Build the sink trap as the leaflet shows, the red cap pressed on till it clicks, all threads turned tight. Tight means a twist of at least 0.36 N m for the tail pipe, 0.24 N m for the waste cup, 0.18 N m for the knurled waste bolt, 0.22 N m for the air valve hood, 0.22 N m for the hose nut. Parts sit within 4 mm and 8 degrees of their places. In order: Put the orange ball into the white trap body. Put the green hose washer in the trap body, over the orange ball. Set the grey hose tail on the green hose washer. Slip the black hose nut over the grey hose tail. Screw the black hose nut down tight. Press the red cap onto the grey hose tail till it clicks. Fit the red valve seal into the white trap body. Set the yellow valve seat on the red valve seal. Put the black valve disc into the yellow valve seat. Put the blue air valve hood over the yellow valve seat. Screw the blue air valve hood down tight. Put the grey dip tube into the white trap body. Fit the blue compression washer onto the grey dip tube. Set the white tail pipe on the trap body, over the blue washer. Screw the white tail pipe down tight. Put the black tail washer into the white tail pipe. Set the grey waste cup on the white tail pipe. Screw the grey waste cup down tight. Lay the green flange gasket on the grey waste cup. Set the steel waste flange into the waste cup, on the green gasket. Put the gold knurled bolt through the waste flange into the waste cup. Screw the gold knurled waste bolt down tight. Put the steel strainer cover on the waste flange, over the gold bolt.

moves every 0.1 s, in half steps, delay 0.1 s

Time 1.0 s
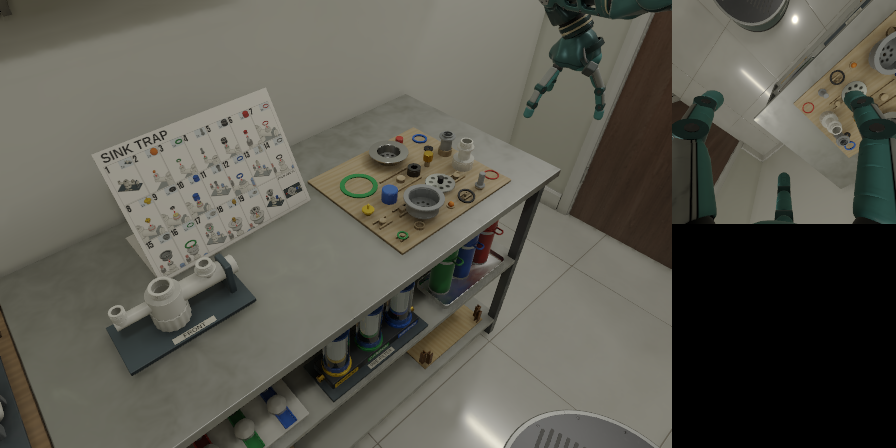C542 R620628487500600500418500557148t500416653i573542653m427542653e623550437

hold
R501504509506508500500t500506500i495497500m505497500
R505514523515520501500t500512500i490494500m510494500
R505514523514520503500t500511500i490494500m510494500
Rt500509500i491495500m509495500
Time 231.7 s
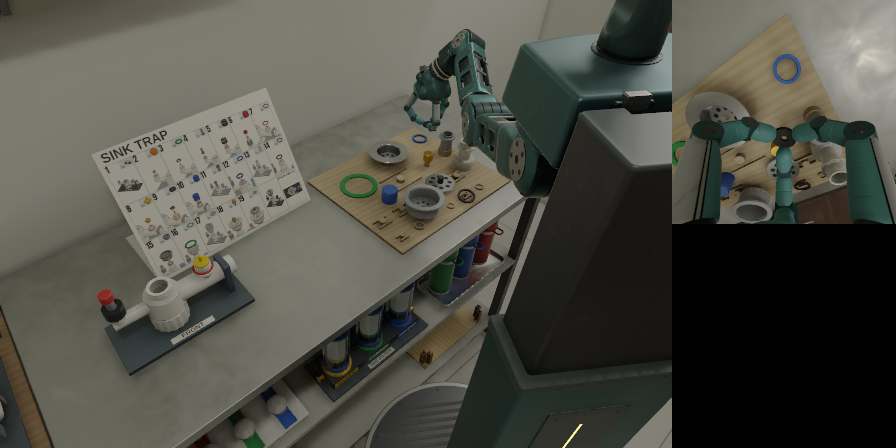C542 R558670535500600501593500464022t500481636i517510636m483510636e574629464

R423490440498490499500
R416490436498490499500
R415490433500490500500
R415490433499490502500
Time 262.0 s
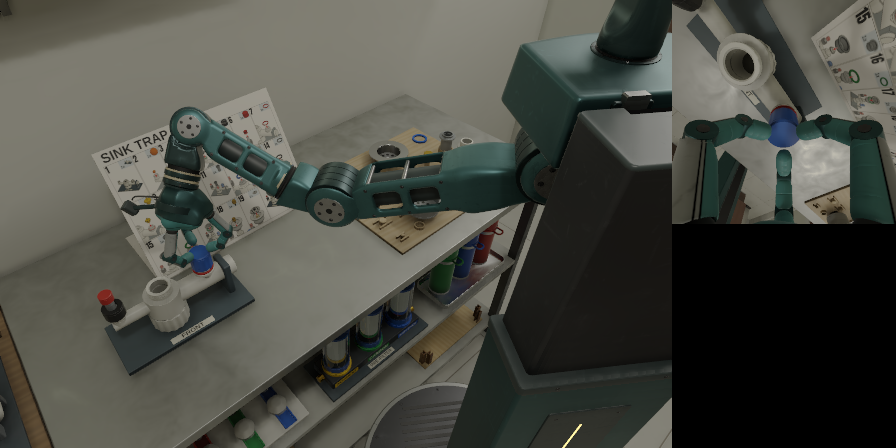C542 R430659405500600500532499595032t500475636i521512636m479512637e496625406

R500520500500478500500
R500520500500534500500
R500516500500578500500
R500516500501606498500
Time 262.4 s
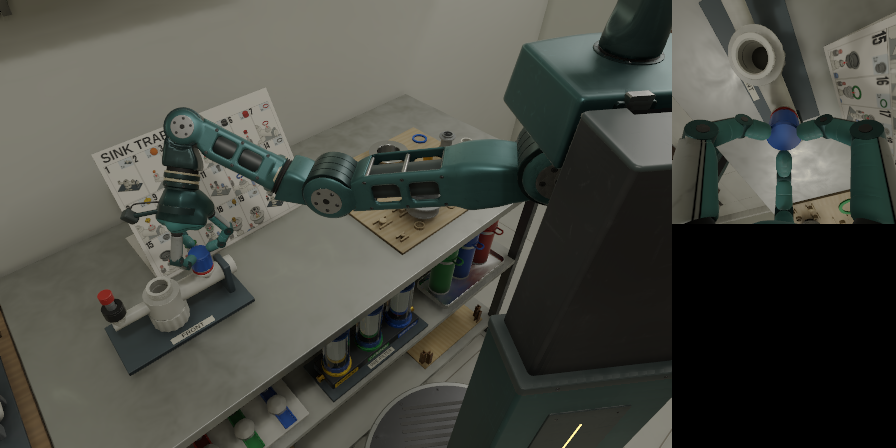C542 R430660405499600500530500595032t500475636i521512636m479512635e495621406

R500516500501618498500m499500503
R500516500500622500500
R501516498500622500500t500501501i500500501
R501508498500592500500
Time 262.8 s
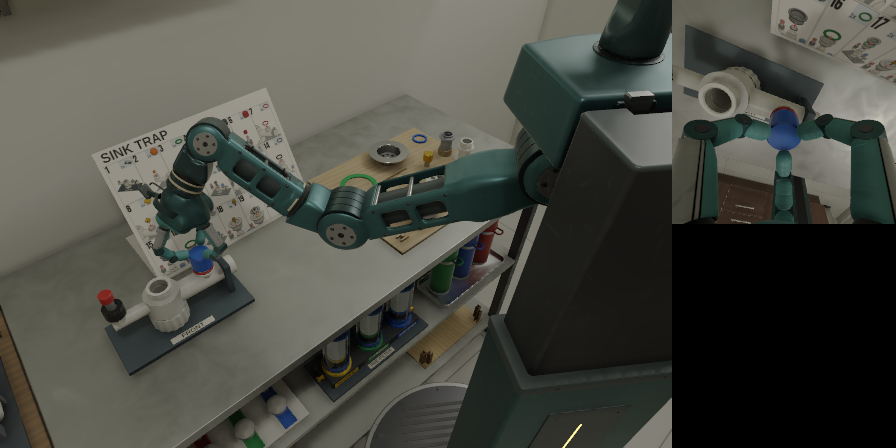C542 R430660405500600500591500542033t500475636i521512636m479512635e500635402

R500496500499544502500i500500501m498501504
R498492499500484500500
R500492500500426500500
R502496501500392500500m499500500
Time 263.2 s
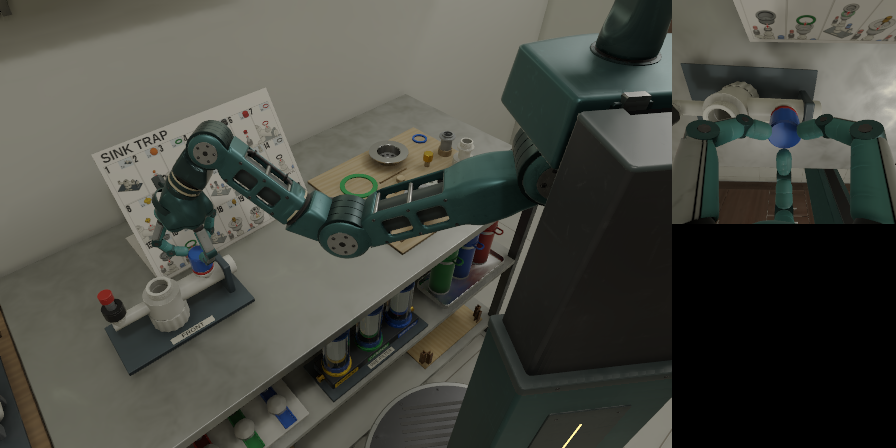C542 R430659405501600500596499528033t500476637i522512637m478513638e501638399

R499498502499382502500m501500498
R497500501499384502500
R497500501499388502500
R498504499497410501500
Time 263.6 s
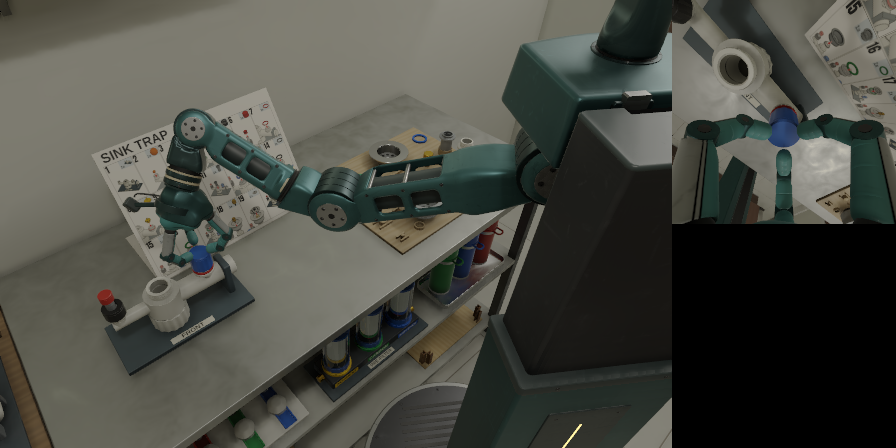C542 R430659405500600501542499591033t500476637i522512637m479512637e497627405

R501516498498452499500
R502522501500506500500
R502518501500560500500
R499516502501596498500t500499500
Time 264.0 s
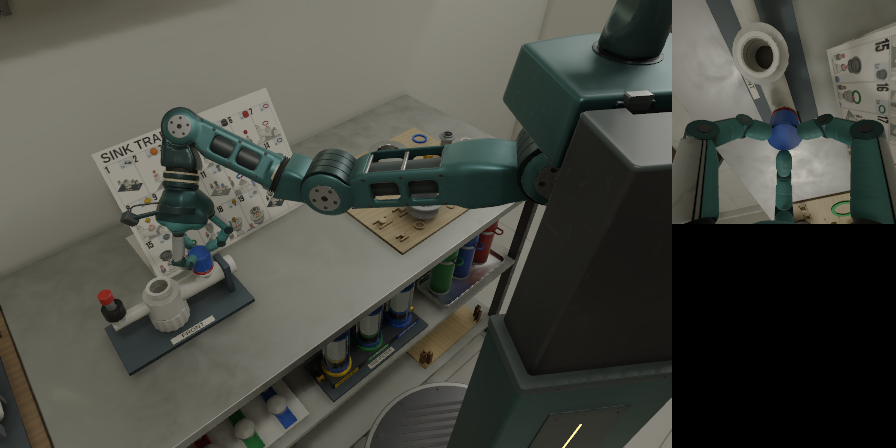C542 R430660405499600500522500598032t500476636i522513637m479512635e494619406

R499516502501612498500i499499499
R500516500500620500500m499501503
R500514500500622500500t500500501m498501503
R500514500500612500500m498501504
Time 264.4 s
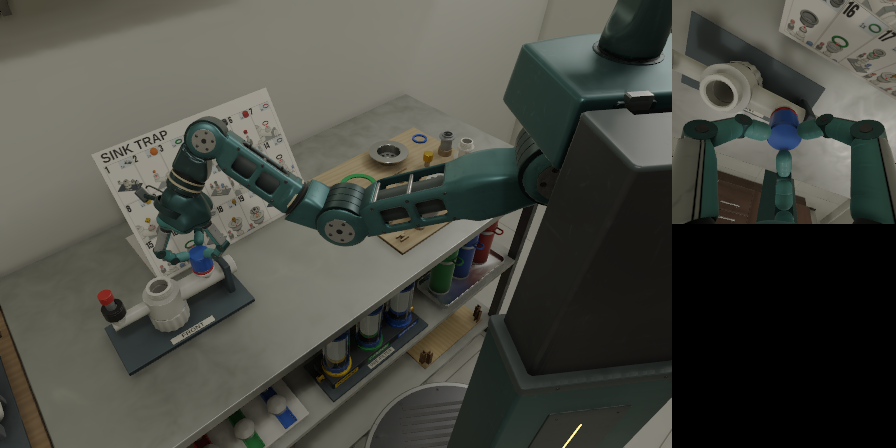C542 R430660405500600500586500552033t500475636i522513637m480512634e500634403

R500514500500570500500t500501502
Rm497502504
R498514499502506501500i498499499m497502504
Rm497502504
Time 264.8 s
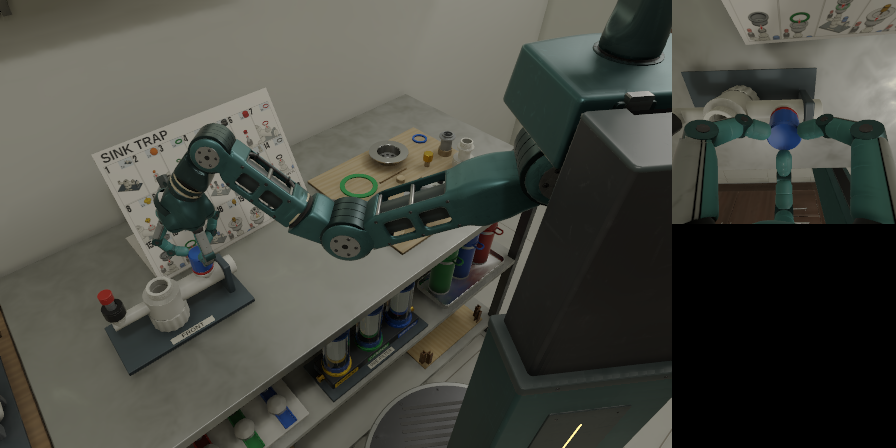C542 R430660405500600499599500513032t500475636i522513637m480512635e502639399

Rm497502505
R501512498501502498500m496502505
R501502498
R500494500501492496500i498499499
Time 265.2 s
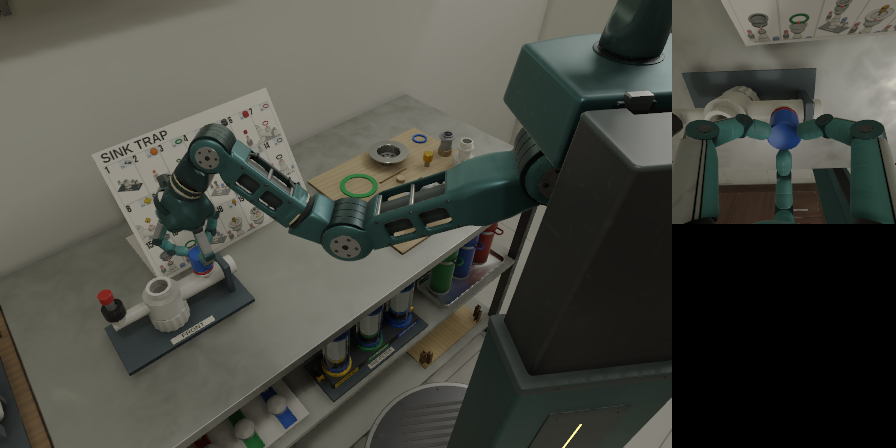C542 R430660405500600500599500513032t500475637i521512636m480511636e502639398

R501492498501450498500i499500500m495503504
R503496499500406500500t500500499i501500500
R500498500499386502500m501500498
R499498504499382502500m503498497
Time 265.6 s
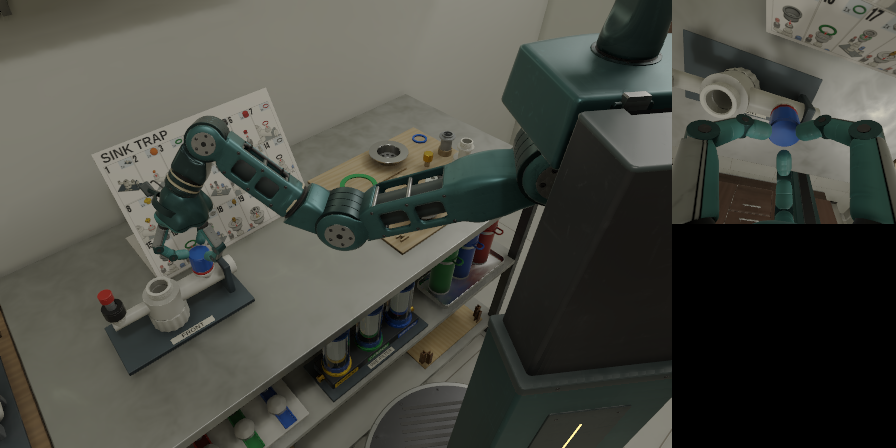C542 R430659405501600501583498556034t500476637i521512636m476514640e500635401

R497500501500382500500
R498502499500392500500
R499510497497432501500
R500520500497484501500m500500499
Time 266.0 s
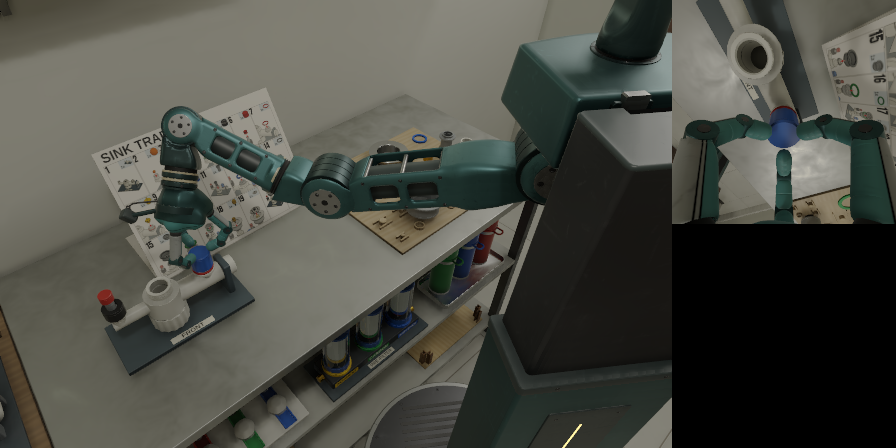C542 R430659405500600501517499599032t500476636i521512636m479512637e495621406

R501518503500542500500
R499516502501586498500i500500501m500500501
R499516502501610498500
R500516500500620500500m499500502
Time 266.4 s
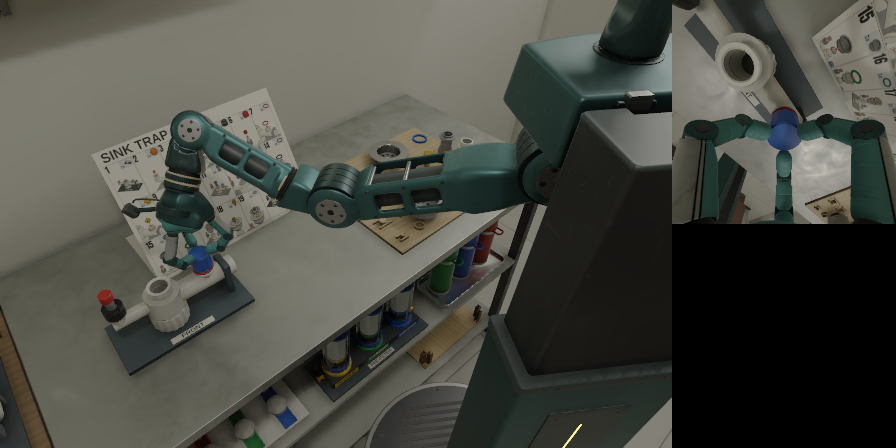C542 R430660405501600501551499586033t500475636i521512636m479512635e497626405

R500516500500624500500
R500516500500620500500m499501503
R500506500500584500500
R500494500500534500500i499500502
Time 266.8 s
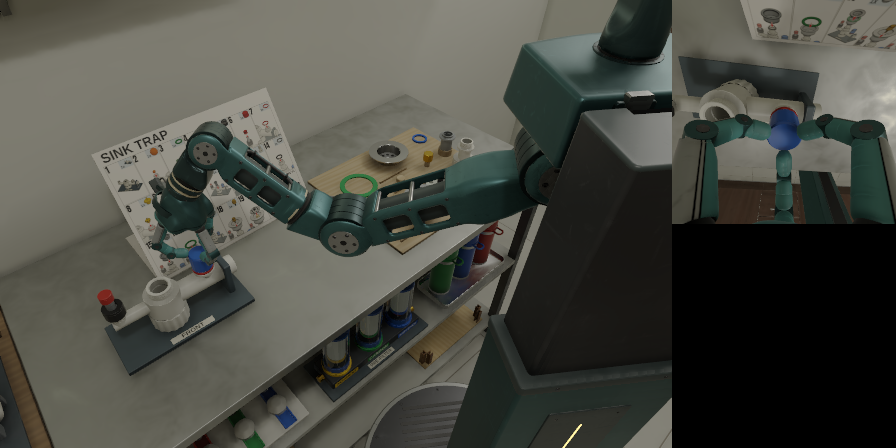C542 R430660405501600500598499520033t500475636i522512636m479512635e501637399

R500492500500470500500m498501503
R500494500500416500500i499500500
R502496501499388502500i500500499m500500499
R499498502499382502500
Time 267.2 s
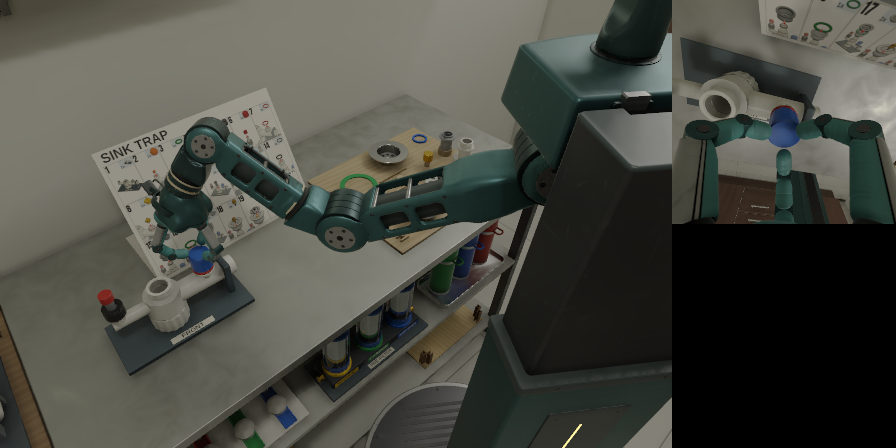C542 R430659405502600501587498550033t500476636i521512637m478513638e500636401

R497500501499382502500
R498500499500386500500
R498508499498418499500
R501518498
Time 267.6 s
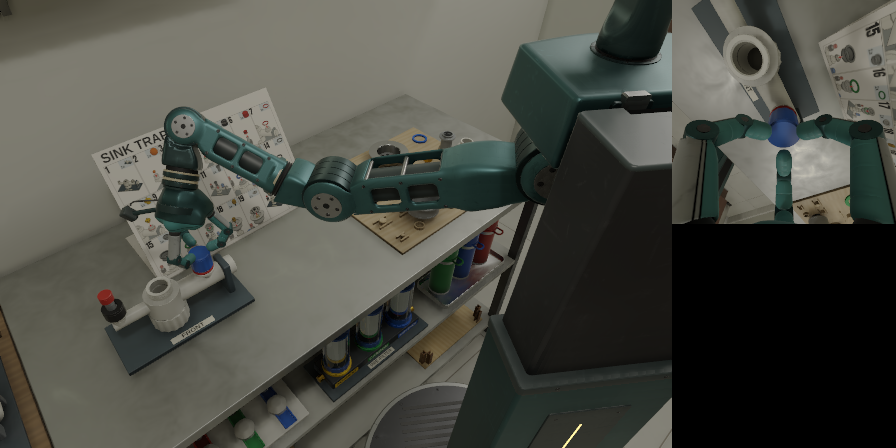C542 R430659405500600502521498598033t500476636i521512637m479512637e495622406

R502520501500524500500
R499516502500574500500
R499516502500606500500
R500516500500618500500
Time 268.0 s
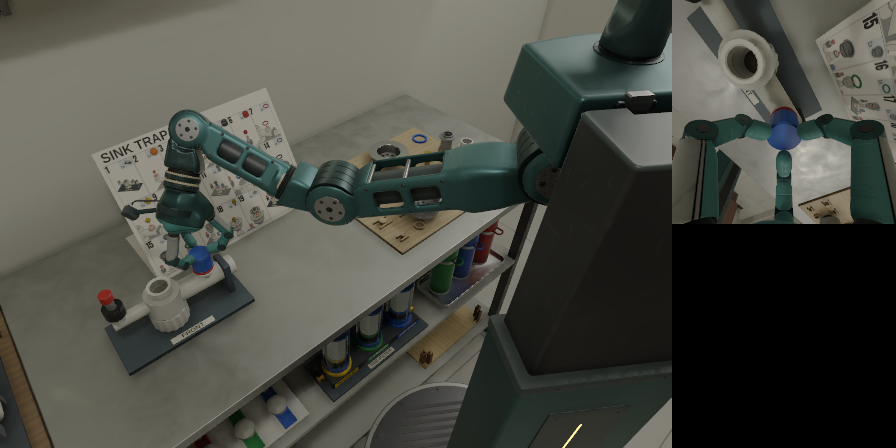C542 R430660405500600501545499589033t500475636i521512636m478512636e496624406

R500516500500624500500
R500516500498624499500m501500502
R500508500498596499500t500500501
R501496498500550500500i499500501
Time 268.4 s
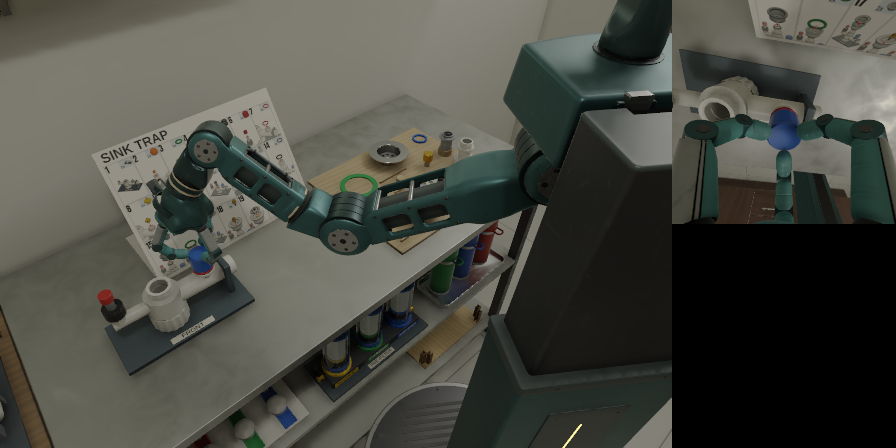C542 R430660405501600500597499524033t500475636i522512636m479512636e501637400

R500492500502490501500
R500492500502430501500
R502496501500394500500m500500499
R499498502500384500500
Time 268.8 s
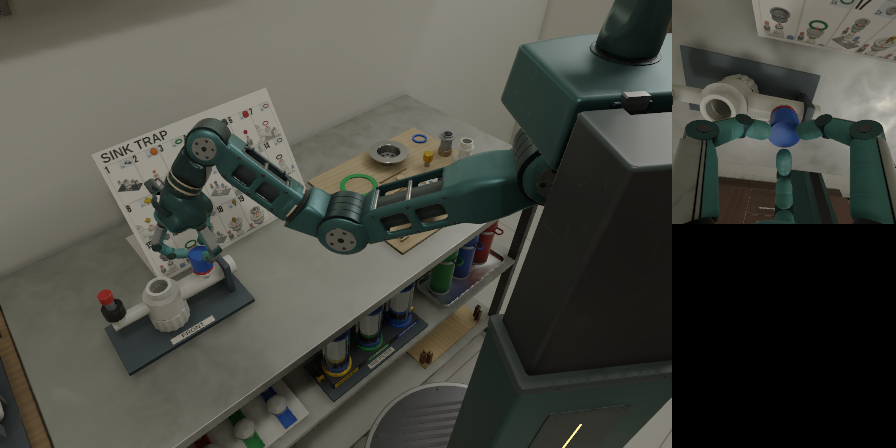C542 R430659405501600501589498545032t500475637i521512637m479512637e501636400

R497500501497382501500
R497498501497384501500
R500504500497406501500
R501516498499450502500
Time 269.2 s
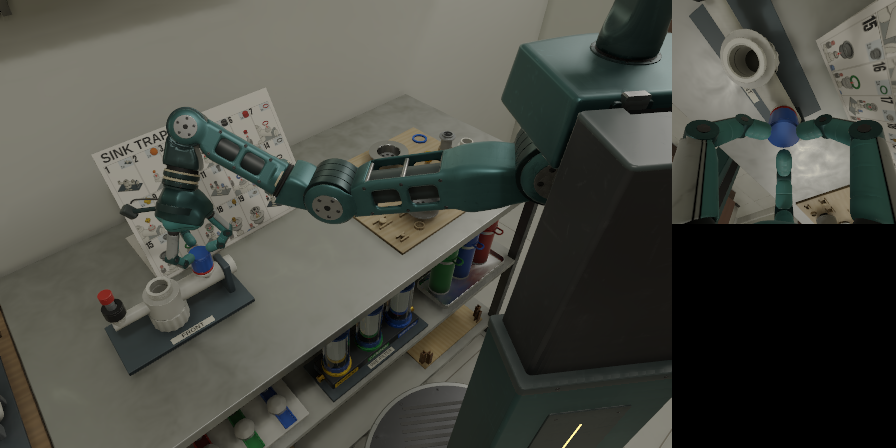C542 R430659405500600501526499597032t500475637i521512637m479512636e496623406

R500522500500506500500
R500518500501562498500
R500516500501600498500
R500516500501616498500m499500502
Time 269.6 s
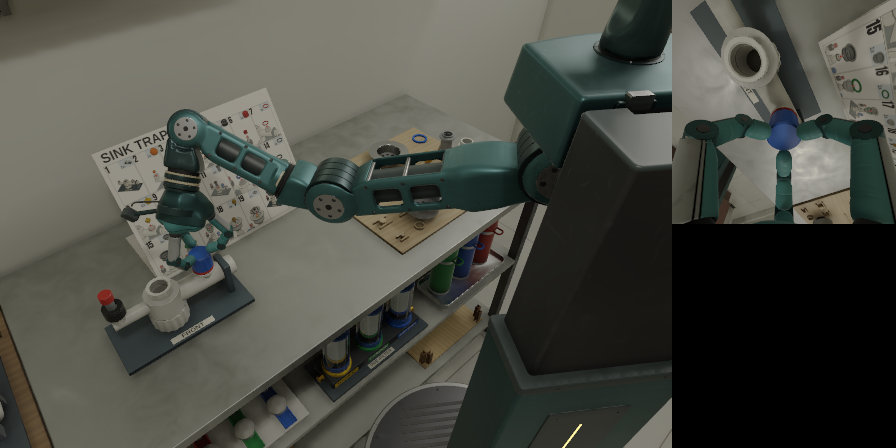C542 R430660405500600501541499591032t500475636i521512636m479512635e496623406

R500516500498620499500i500500501
R500516500500624500500
R501512498500608500500
R501500498500564500500t500501500m499501503
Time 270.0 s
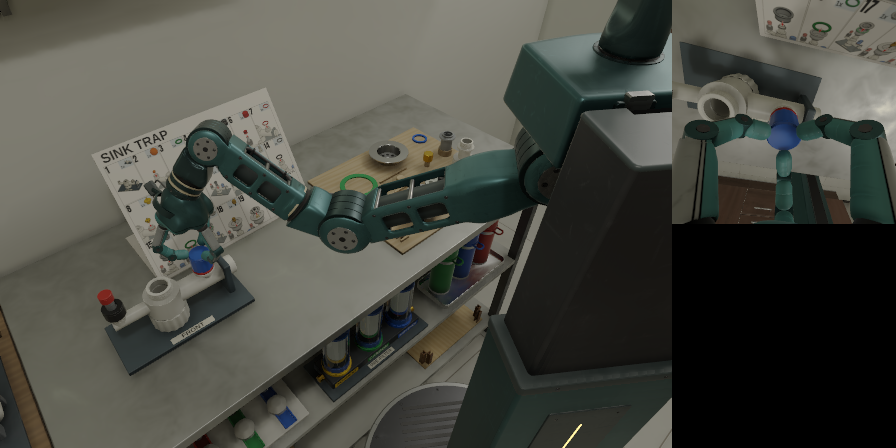C542 R430660405501600501596499529032t500475636i521512636m479512635e501636401

R501492498500508500500
R500492500500448500500
R500494500500402500500m499500500
R500498500499384502500m500500499
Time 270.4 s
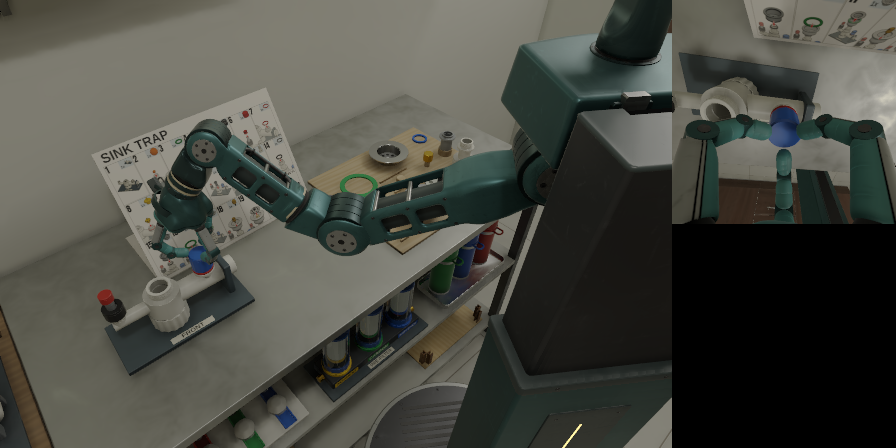C542 R430659405502600501592498539033t500476636i521512637m478512638e501637400

R499498502499382502500
R497500501499382502500
R498498499497396501500
R500498500498438499500
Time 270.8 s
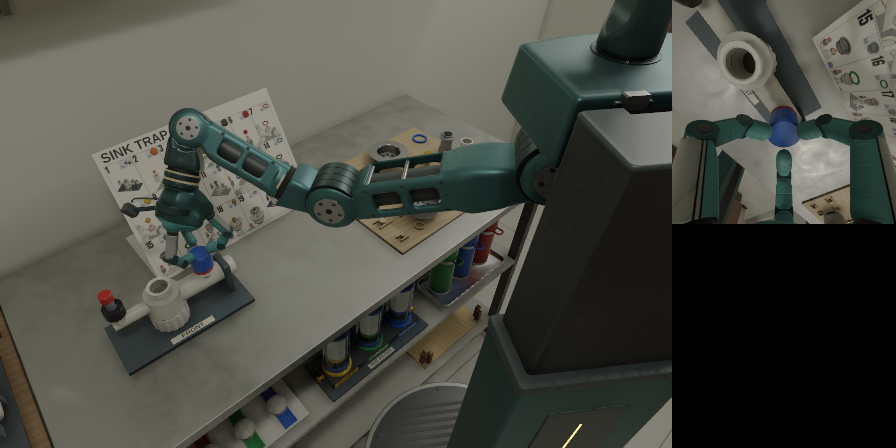C542 R430659405500600501530499595032t500476636i521512637m479512637e496625405

hold
R500502500500498500500
hold
hold
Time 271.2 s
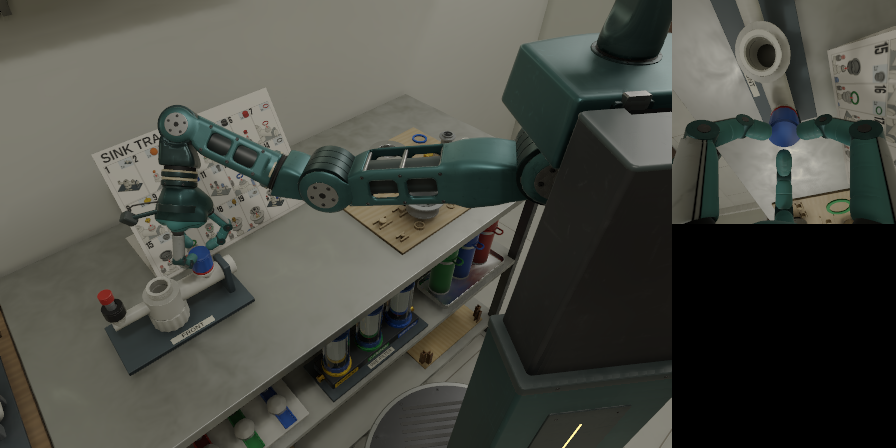C542 R430659405500600501513499599032t500476636i521512637m479512637e494617406

R500512500500500500500
R502522501499506502500
R501520503499540502500
R499516502500580500500t500499500m500500501
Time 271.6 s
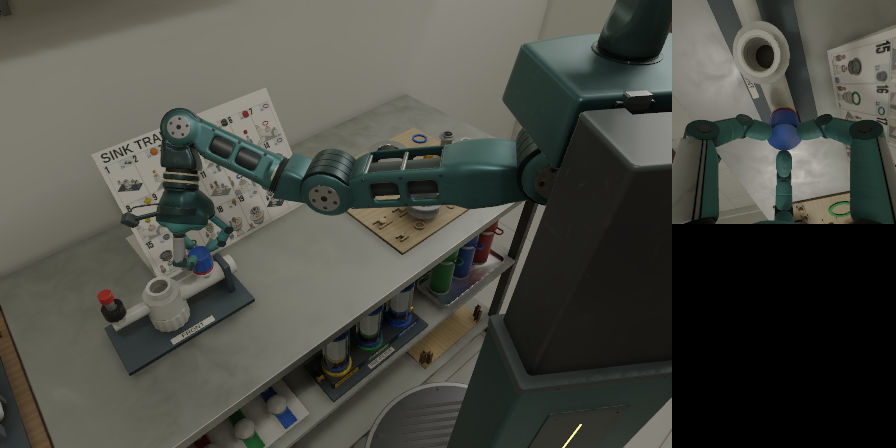C542 R430660405499600501518500598032t500476636i521512637m479512635e494619406

R500516500499606497500
R500516500499616497500m500500502
R500516500498622499500
R501516498500620500500m500500503
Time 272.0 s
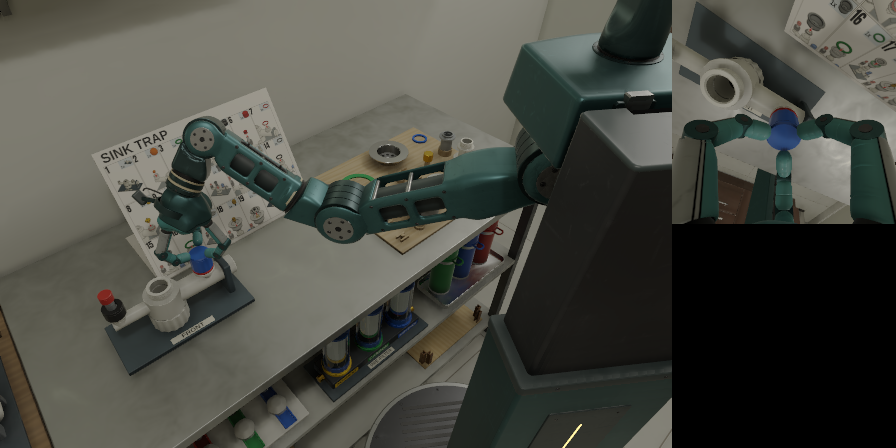C542 R430660405500600500581500558033t500475636i521512636m479512635e499633403

R501506498500586500500
R499494497500538500500t500501501
R498492499500476500500m499501503
R500494500500420500500m498501502
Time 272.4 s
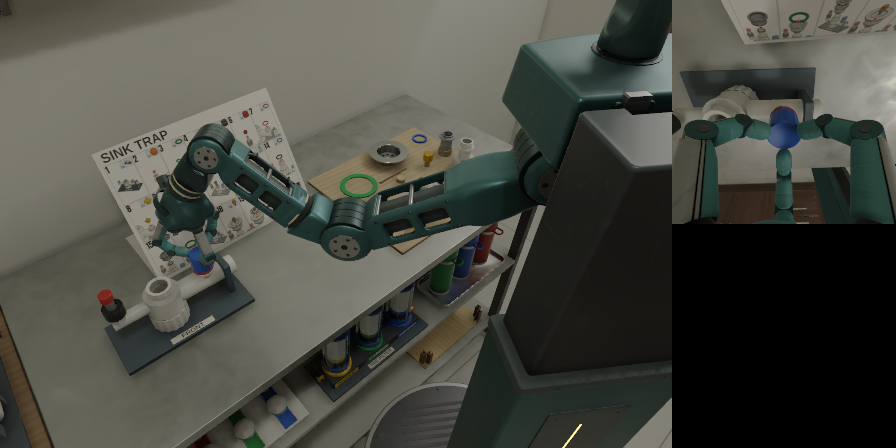C542 R430660405500600500599500515032t500475637i521512637m479512637e501639398

R501496503500388500500m500500499
R501496503499380502500
R498498499499382502500
R498500499500384500500
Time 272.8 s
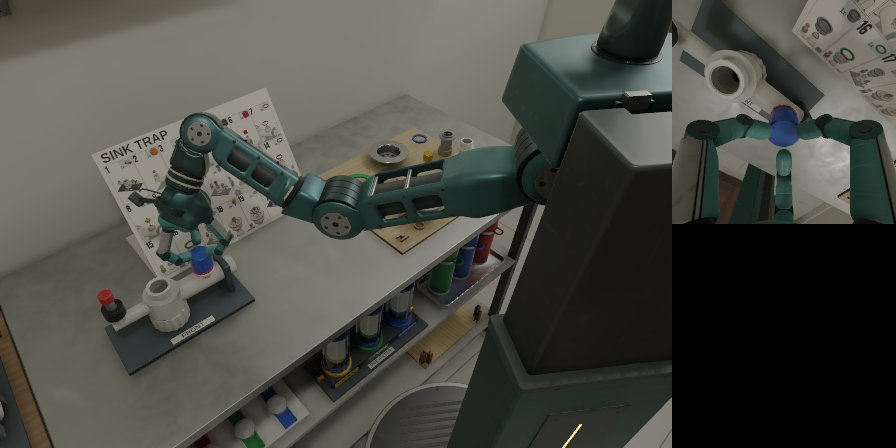C542 R430659405500600501558499582032t500476637i521512637m479512637e499631404

R498506499498416499500
R500518500497462501500
R502522501499518502500
R501516503500568500500
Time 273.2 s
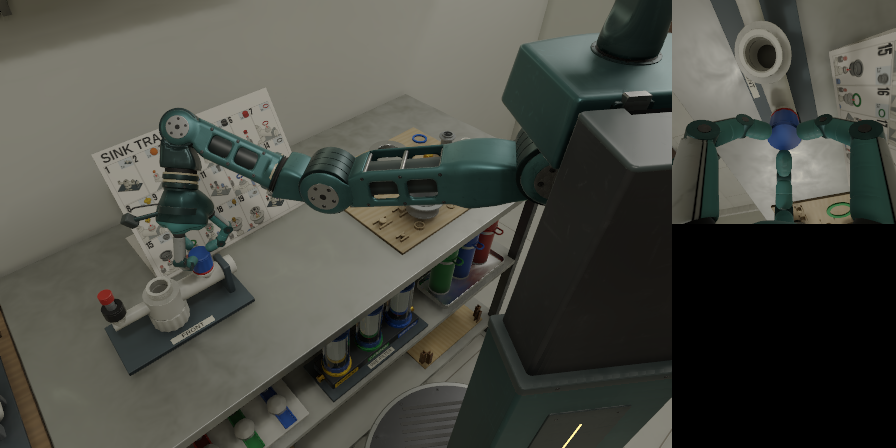C542 R430660405499600500514500599032t500476637i521512637m479512635e494618406

R501516503501598498500
R500516500501614498500t500500499m499501502
R502516501499622497500
R502516501498622499500
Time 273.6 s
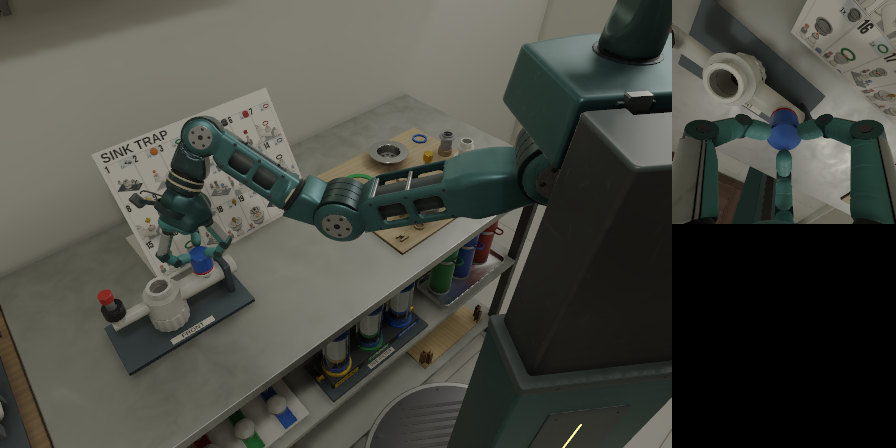C542 R430660405500600501575500566032t500475636i522512636m480512635e499632404

R501510498500604500500i499500500m498501503
R501498498502560501500t500501500
R501490498500504500500t500501501m497502504
R500492500499442502500
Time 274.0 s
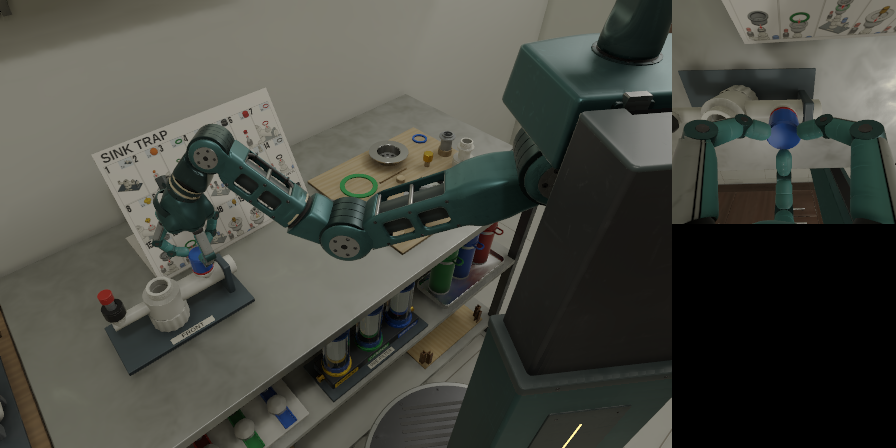C542 R430660405501600500599499515032t500476636i521512636m479512636e501638398

R499496502499400502500m499500500
R499498502499382502500m501499498
R498498499499382502500
R498500499499384502500
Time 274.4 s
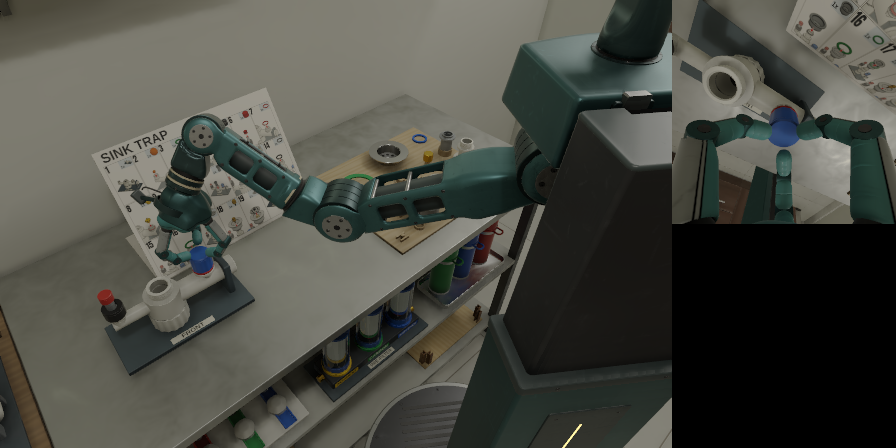C542 R430659405500600501565499576033t500476637i521512636m478513637e499632404

R498502499500398500500
R500512500500442500500
R502522501498494499500
R501518503500550500500
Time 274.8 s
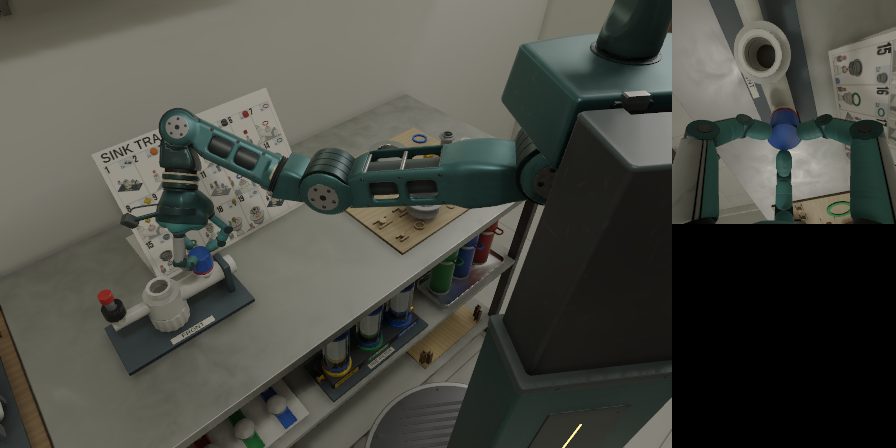C542 R430660405500600500513500599032t500476637i521512636m479512635e494618406

R501516503500590500500
R500516500501610498500m499500502
R500516500499618497500
R502516501500622500500
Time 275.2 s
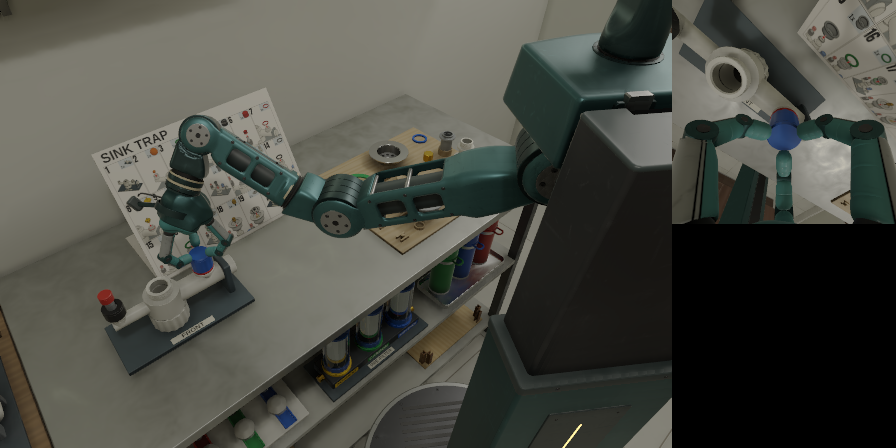C542 R430660405500600501569500572032t500476636i521512636m479512635e498631404

R500514500500618500500i500500501m499501503
R501504498500580500500
R501492498500528500500
R500492500500464500500m498501503
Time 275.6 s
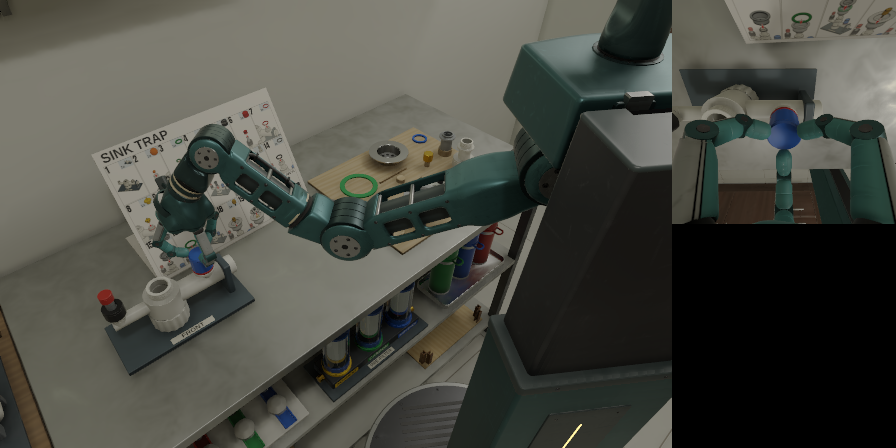C542 R430660405500600500599500514032t500475637i522513637m480512636e502639399

R499494502502412501500m499501501
R502498501500388500500m500500499
R499498502499382502500
R497498501497382501500
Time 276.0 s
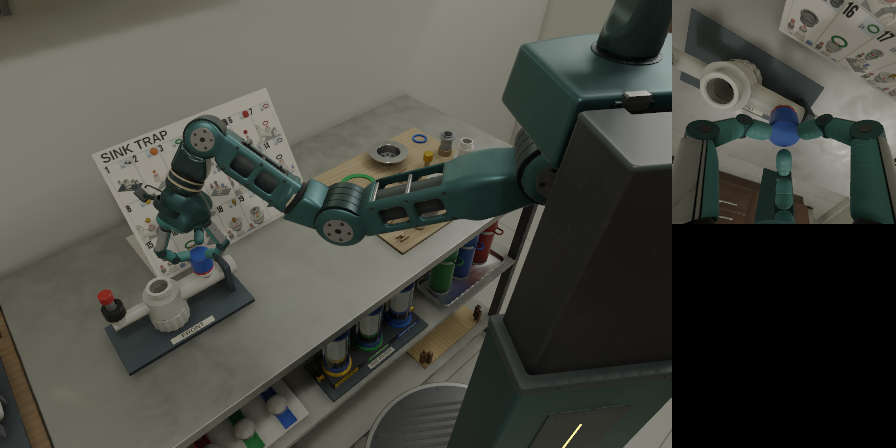C542 R430659405501600501571499570033t500476637i522512637m479512637e500634403

R498500499497388501500
R498508499499424502500
R500522500
R502520501500528500500
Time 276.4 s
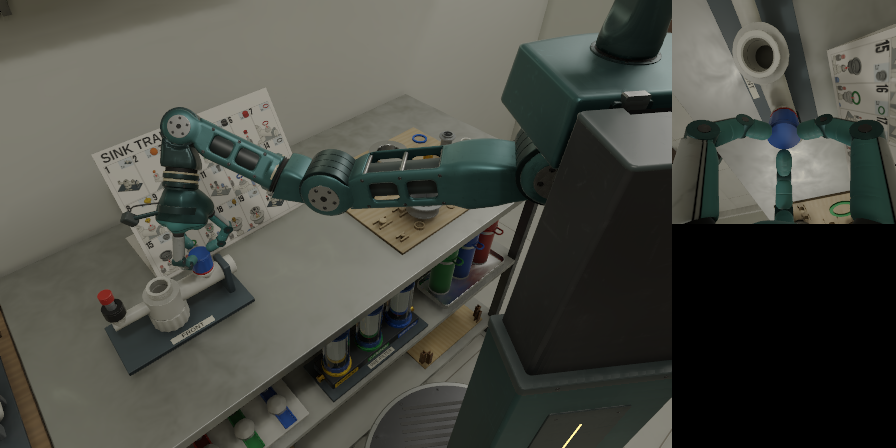C542 R430660405499600500513500599033t500476637i522512637m479512636e494619406

R502518501501576498500
R499516502499604497500t500499500
R500516500499616497500
R500516500500622500500i499499500
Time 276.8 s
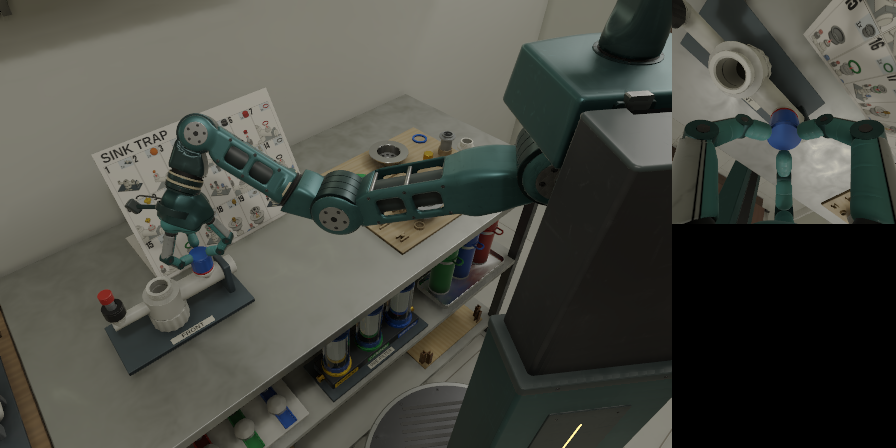C542 R430661405500600500562500578033t500475636i522513637m479512635e498629405

R501516498500624500500t500500501m499501503
R501514498500596500500i499499499
R498514499500550500500m498501504
R498514499t500501502
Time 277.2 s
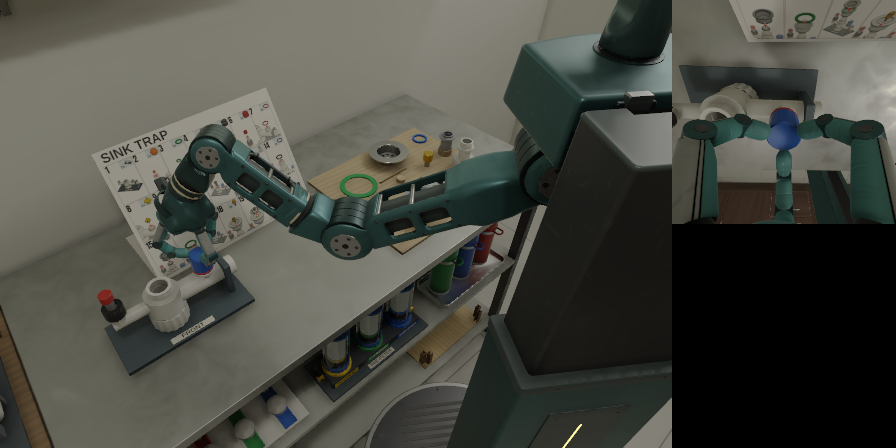C542 R430661405500600500599500515033t500475636i522513637m480511635e502639399

Ri498499499
Rm497502505
R498508499503502499500
R500496500503504499500t500501501
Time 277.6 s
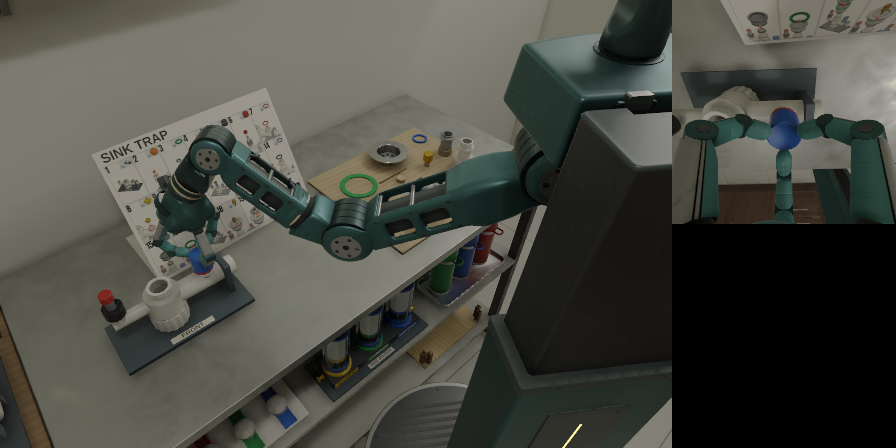C542 R430660405500600500599501513032t500475637i522513637m480512635e502639398

R501492498503478499500m496502504
R501494498500430500500i501500500
R500496500500394500500t500500499m500500499
R499498502500382500500m502499497
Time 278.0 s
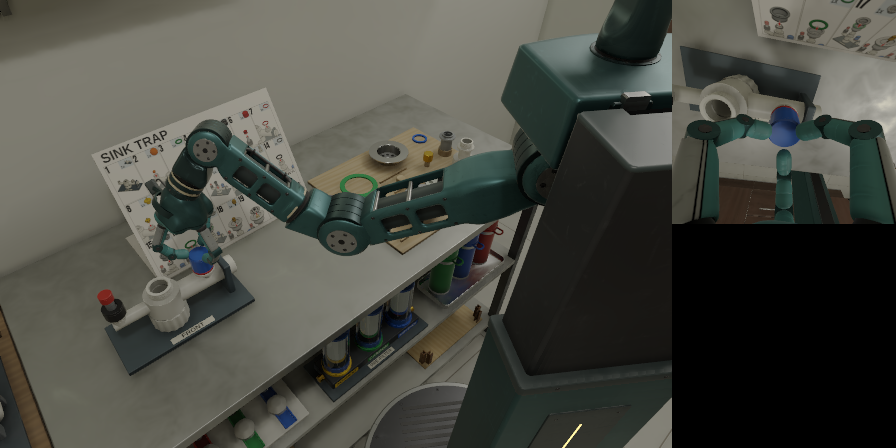C542 R430659405501600501590499544033t500476637i521512636m477513640e501637400

R499500502499380502500
R497500501497382501500
R498506499497408501500
R500516500499452502500
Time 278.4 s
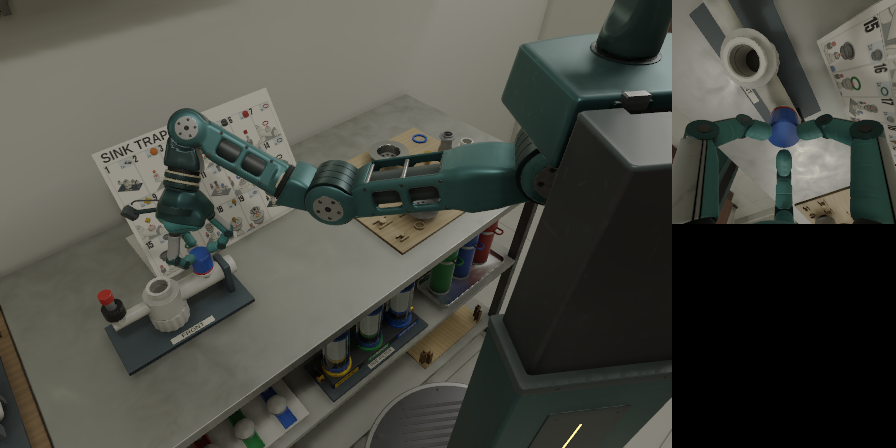C542 R430659405500600501525499597032t500476636i521512636m479512637e496624406

R502522501500512500500
R499516502501570498500
R499516502501606498500
R500516500500618500500t500500501
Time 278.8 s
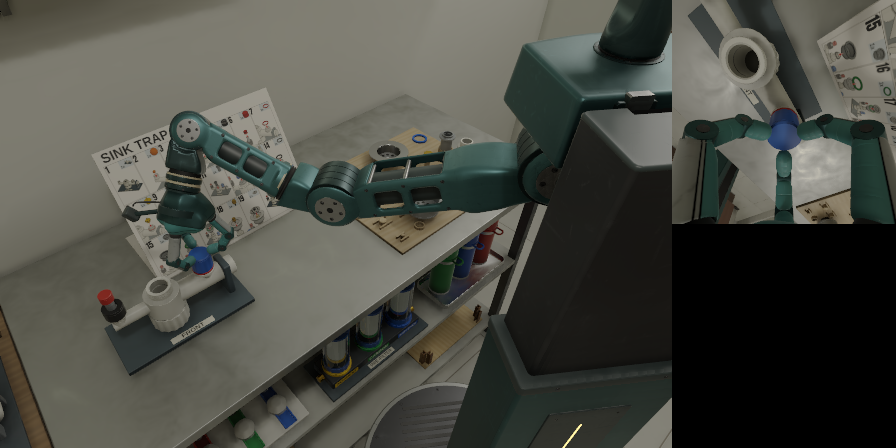C542 R430661405500600501544499590033t500476636i522512636m479512635e496625406

R500516500500622500500i499500501
R500516500498624499500m500500502
R500510500500602500500
R500498500500554500500
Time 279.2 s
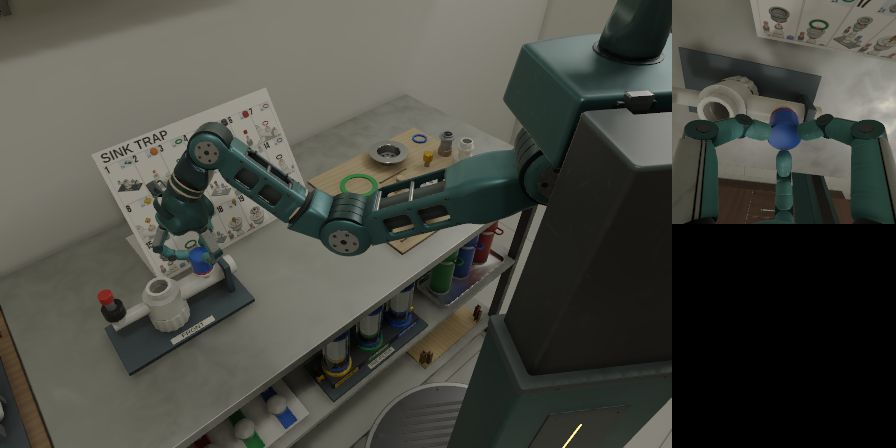C542 R430661405500600501597500526033t500475636i522512636m479512636e501637400

R500492500500496500500i499499501m500500502
R500492500500436500500
R502494501500398500500m500500499
R499498502499382502500
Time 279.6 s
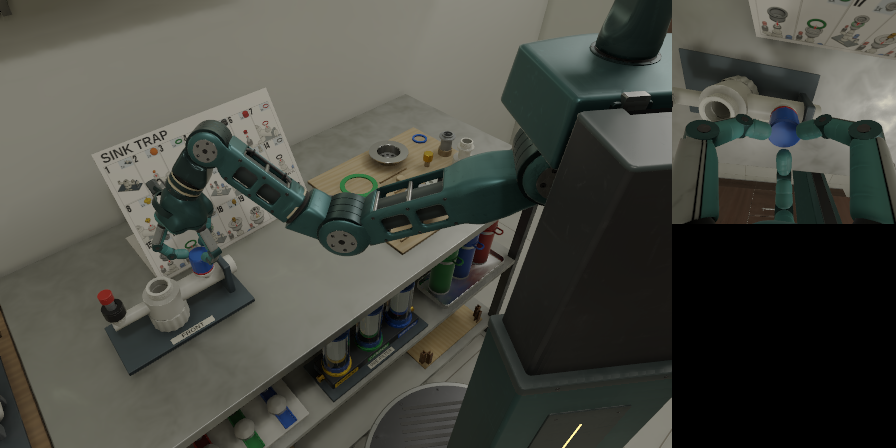C542 R430660405501600501590499543032t500476637i521512637m479512638e501637400

R497498501499380502500
R497500501499380502500
R498504499497402501500
R500516500498450499500i501500499
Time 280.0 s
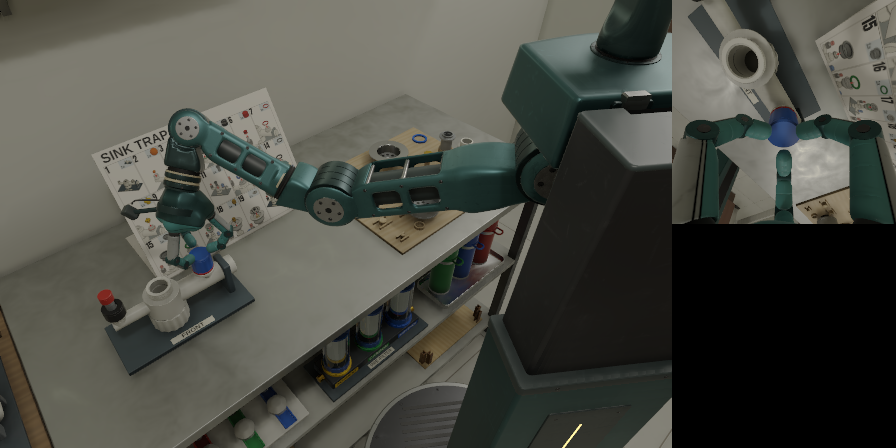C542 R430660405499600501526499597032t500476637i521512637m479512636e496625406

R500522500500508500500
R500518500500564500500
R502516501501602498500
R500516500501618498500i500500501m499500502
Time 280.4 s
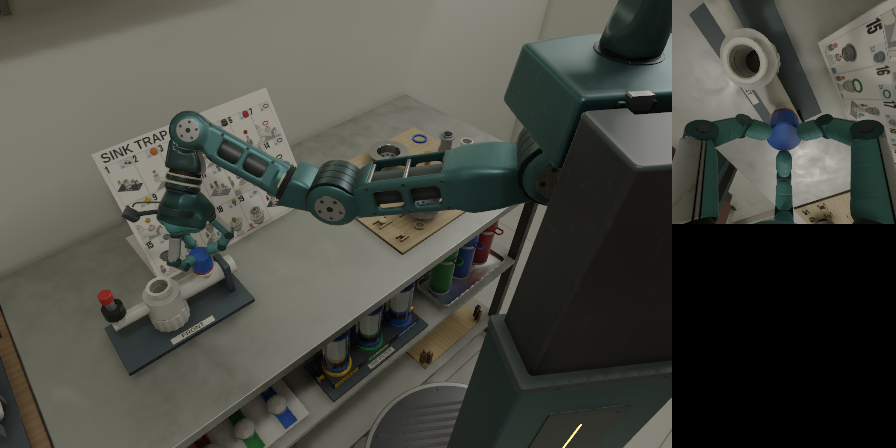C542 R430661405499600501542500591032t500475636i521512636m479512635e496624406

R500516500500622500500
R502516501500624500500m499501503
R501508498500606500500
R499496497500560500500t500502499m497502505
